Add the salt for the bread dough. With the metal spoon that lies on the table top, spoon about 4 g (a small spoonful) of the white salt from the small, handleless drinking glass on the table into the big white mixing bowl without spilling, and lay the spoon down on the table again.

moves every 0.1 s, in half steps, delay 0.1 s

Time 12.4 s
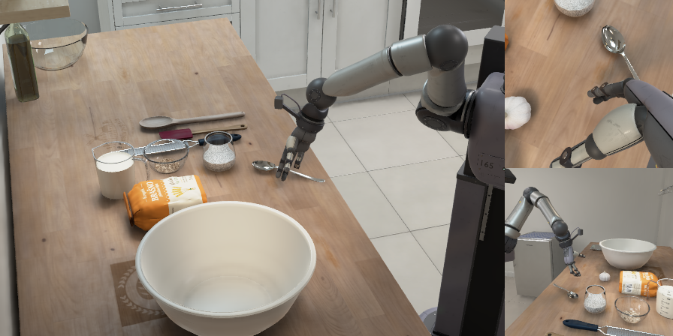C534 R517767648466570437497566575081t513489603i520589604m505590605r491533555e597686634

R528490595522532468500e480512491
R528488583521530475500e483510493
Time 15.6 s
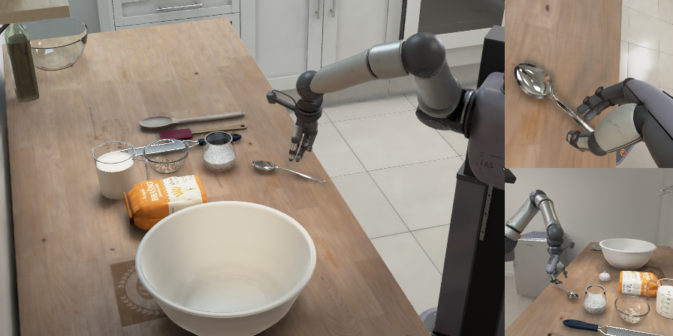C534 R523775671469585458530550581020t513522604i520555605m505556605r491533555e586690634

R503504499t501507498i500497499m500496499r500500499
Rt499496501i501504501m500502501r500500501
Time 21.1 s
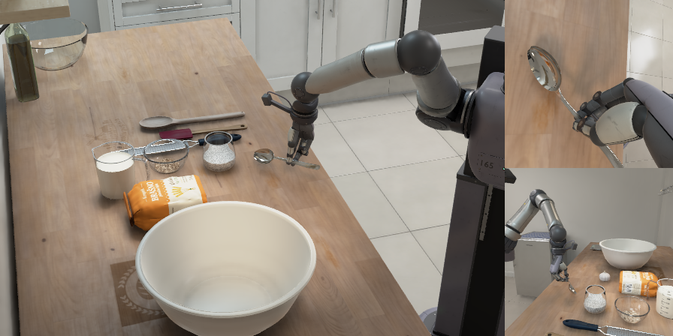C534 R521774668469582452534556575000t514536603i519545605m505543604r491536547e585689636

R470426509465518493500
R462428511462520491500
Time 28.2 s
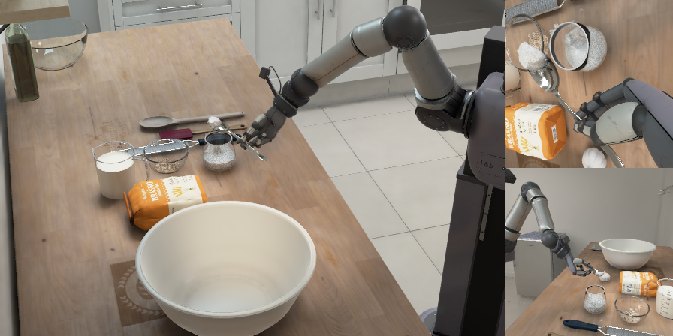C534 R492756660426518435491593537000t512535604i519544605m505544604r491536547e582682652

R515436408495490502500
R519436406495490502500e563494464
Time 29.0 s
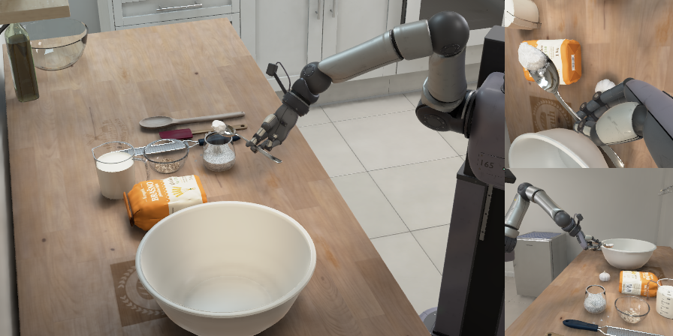C534 R499739626434514426487595529000t512535604i519544605m505544604r491536547e601682640

R520490374495488493500e521524457
R521494373495488493500e514518469
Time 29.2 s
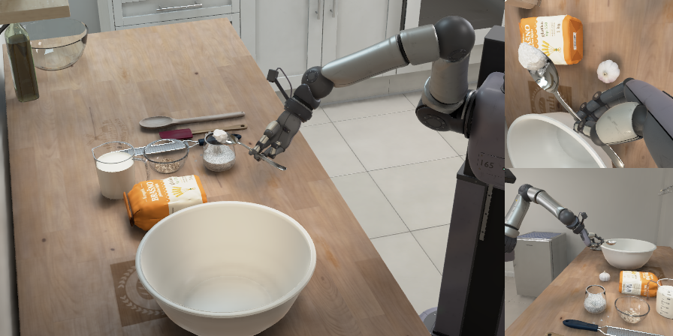C534 R501739618436514424488595528000t512535604i519544605m505544604r491536547e602683638

R522494371496486491500e504510484
R524494372495486493500e495504497
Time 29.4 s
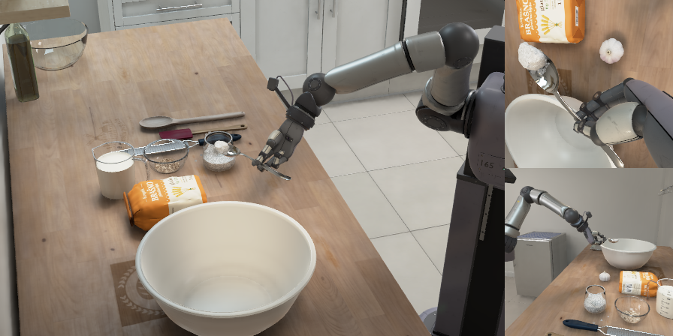C534 R503738604440515421490596526000t512535604i519544605m505544604r491536547e603685634

R523492374495488493500e487502500
R523494374493488492500e483508493
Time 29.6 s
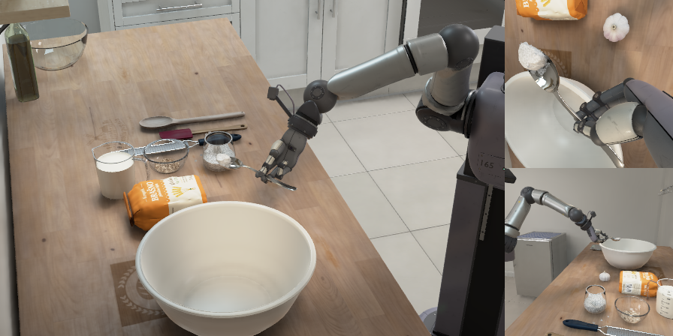C534 R505738593444515419491597524000t512535604i519544605m505544604r491536547e603685634

R520492374493488492500e478512486
R521494377495488493500e476520480
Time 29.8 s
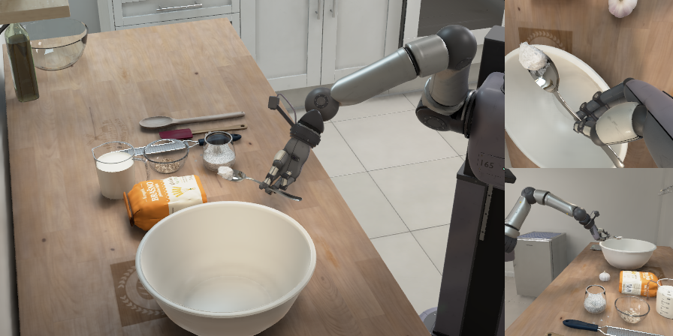C534 R506738582447515416493597522000t512535604i519544605m505544604r491536547e601686633

R518492387495488493500
R518494400497490494500e478524477
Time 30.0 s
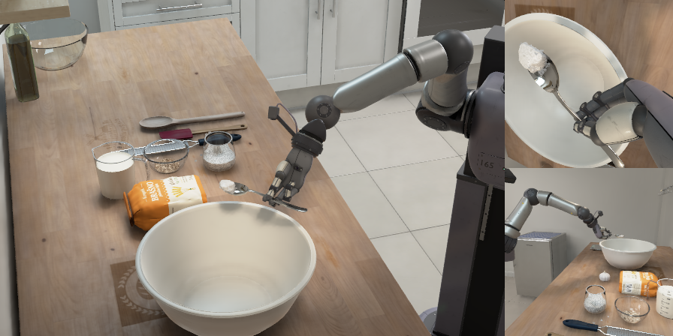C534 R508737571450515415494598520000t512535604i519544605m505544604r491536547e599688631

R515496422496492495500e477518483
R512496440497494496500e483514489
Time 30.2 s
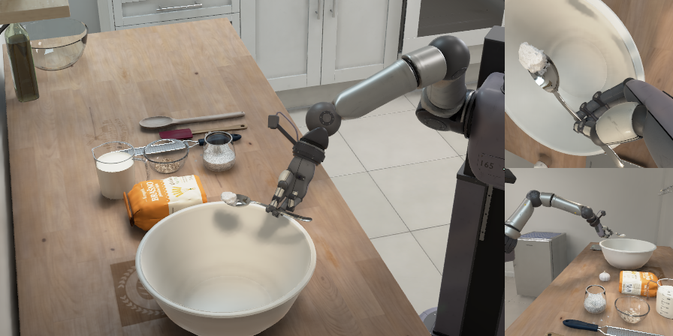C534 R509737564453515413496598519000t512535604i519544605m505544604r491536547e597690629

R509496466
R506496485t504535478m498481487
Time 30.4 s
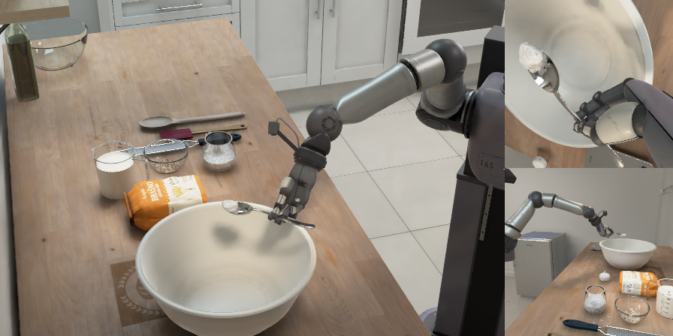C534 R510737560454515412496598519000t512535604i519544605m505544604r491536547e596691628

hold
hold
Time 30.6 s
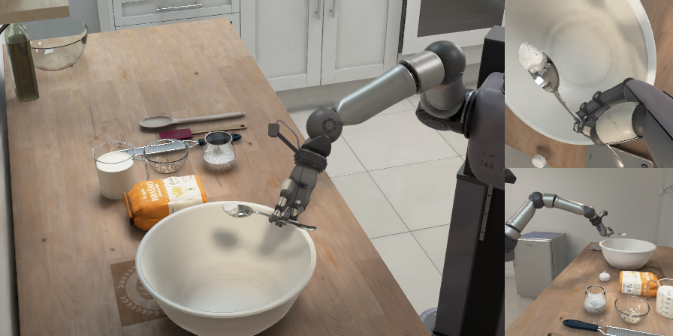C534 R510737559454515412497598519000t512535604i519544605m505544604r491536547e596691628

hold
hold
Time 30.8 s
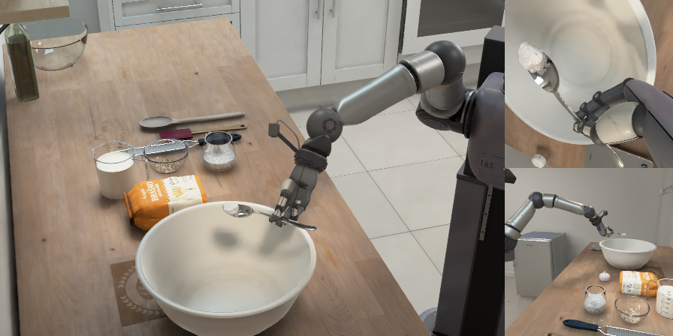C534 R510737559454515412497598518000t512535604i519544605m505543604r491536547e596691628

hold
R504496502
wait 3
R502496501498500495500
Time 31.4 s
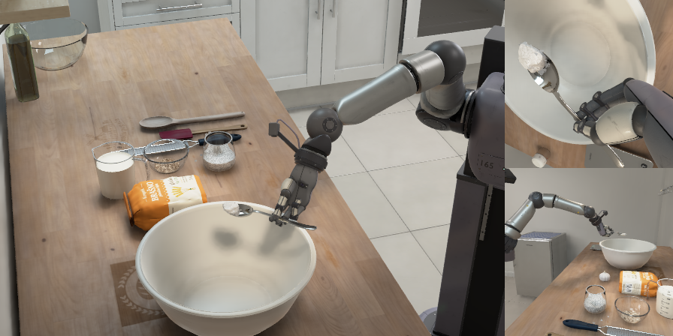C534 R510737559454515412497598518000t512535604i519544604m505543604r491536547e596691628

R502496501495500488500
R499496502492500477500
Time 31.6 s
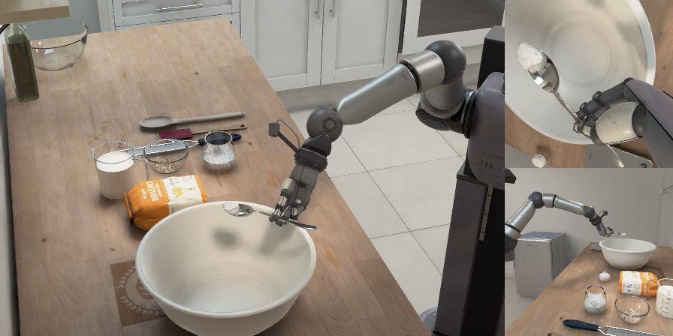C534 R510736559454515412498598518000t512535604i519544604m505543604r491536547e595691629

R498494504489498469500
R498492504489498462500
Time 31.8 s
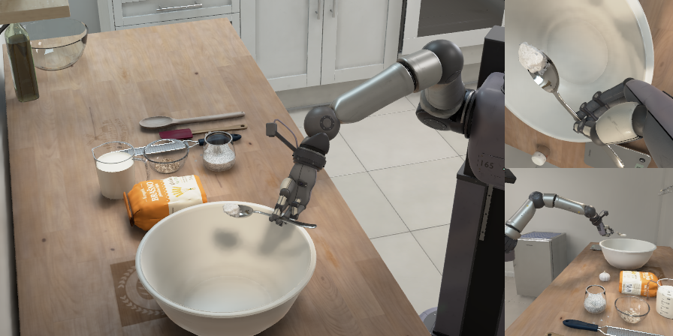C534 R510736559455516412505599515000t512535604i519544604m505543604r491536547e593691630

R498492504486498458500
R498494504486498458500
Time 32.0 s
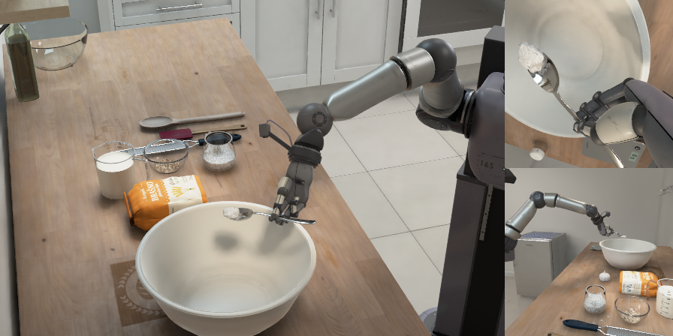C534 R509736560458518411516598512000t512535604i519544605m505543604r491536547e589691631

R498494504485498456500
R496494503485498456500
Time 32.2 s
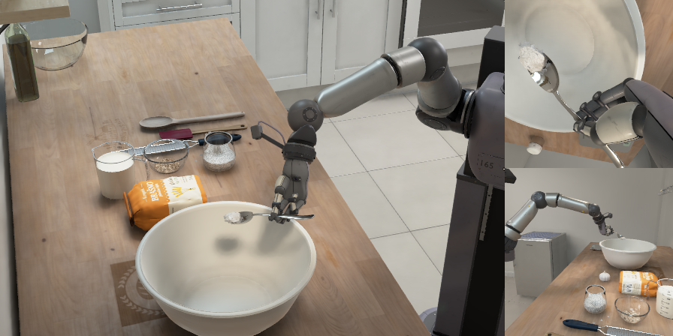C534 R509736560461519410528596508000t512535604i519544604m505543604r491536547e584692633

R495494504485498456500
R493496505484496457500
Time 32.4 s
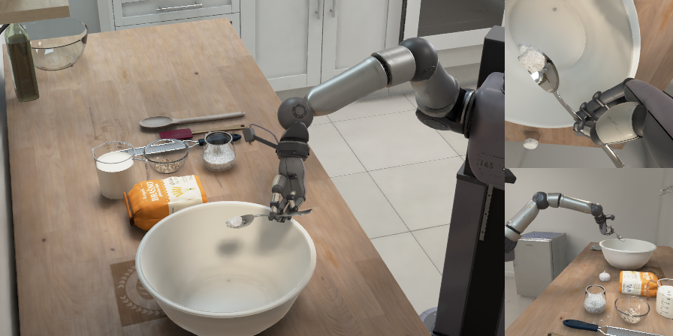C534 R509735560464520409541591504000t512535604i519544604m505543604r491536547e579693635

R492498507484496457500
R488502509484496457500
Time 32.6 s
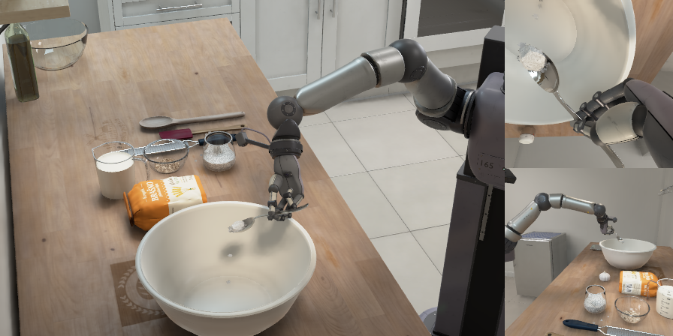C534 R508735560468521408552585501000t512535604i519544604m505543604r491536547e574695637

R487504511483496456500
R486504513483496456500
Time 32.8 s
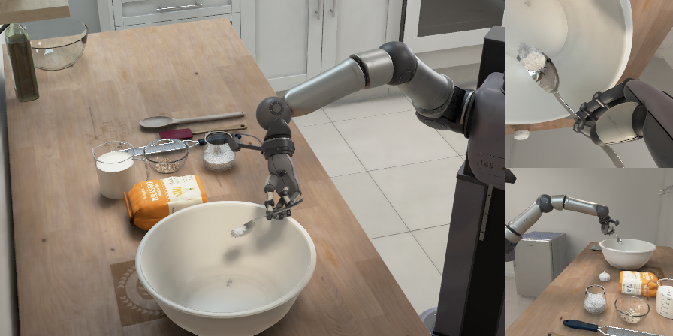C534 R507735561470521407560580498000t512535604i519544604m505543604r491536547e572696637

R486504513482496458500
R484504512483496459500
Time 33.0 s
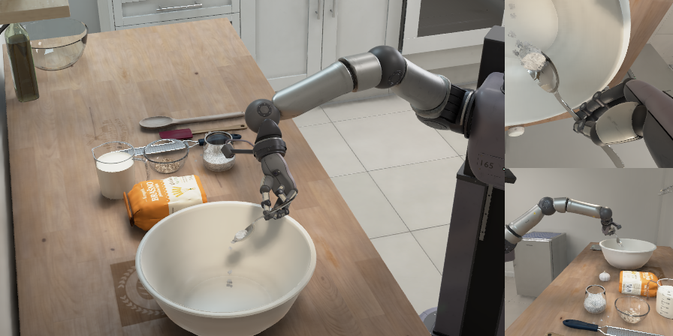C534 R506736562475519405573569495000t512535604i519544604m505543604r491536547e564701640

R485504510483496459500
R487504511483496459500
